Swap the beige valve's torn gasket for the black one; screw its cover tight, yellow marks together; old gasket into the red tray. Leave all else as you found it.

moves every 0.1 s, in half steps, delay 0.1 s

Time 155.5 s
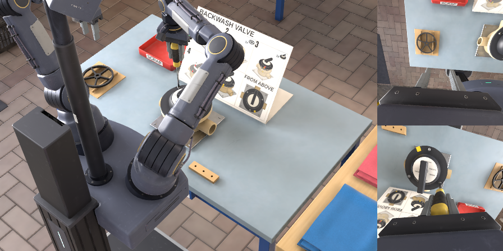C547 R473825633500600500407500536029e513766566 L399812652500600500577500436047e363728587

hold
hold
R500498497
R500492497e503504500
R500476497500508500500
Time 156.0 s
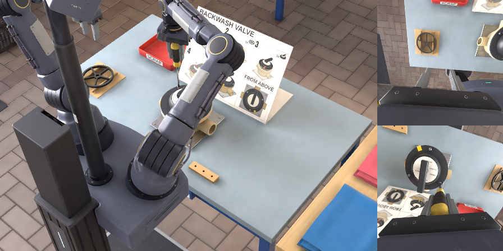C547 R474825633500600500406500535029e514766566 L399812652500600500577500436047e363728587

R501460498500520500500 L504498495
R500440497501536498500 L513502489
R502430494501550498500 L529506484
R506426485500562500500 L554512473
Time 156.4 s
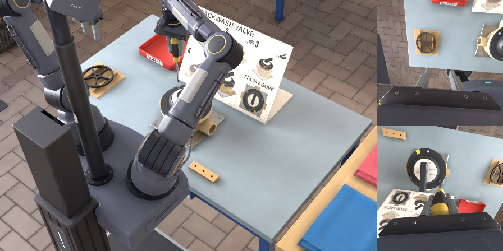C547 R474818633500600500412500548029e512763565 L400813651500600500577500436047e363728587

R517436473500570500500 L577516462
R530454452500576500500e515464452 L593520454
R539474432500578500500 L597522452
R548488416500580500500 L601524450
